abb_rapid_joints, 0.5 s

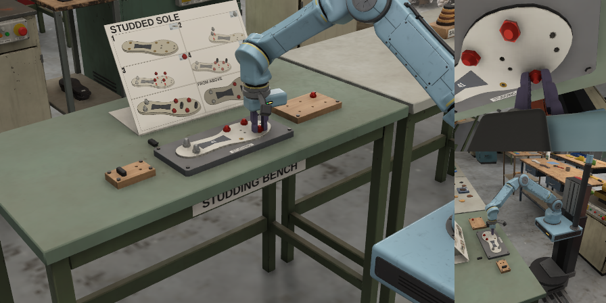R joints 3 51 22 79 -39 64 21, 661 98 918, 0 0 -100, -24 -97 0, 15. Torso joints 528. Base. Camera -480 1065 1608, 71 -54 -45, -62 -79 -3
MoveAbsJ [3.3,50.6,22.4,79.2,-38.7,63.8,20.7], vmax, fine, tool0;
g_MoveTo 15.5;
Set_torso [527.7];
Set_base [0.0,0.0,0.0];

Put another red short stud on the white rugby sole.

MoveAbsJ [-4.8,49.8,6.9,77.3,-23.6,62.7,76.1], vmax, fine, tool0;
g_MoveTo 0.0;
Set_base [0.0,0.2,0.0];
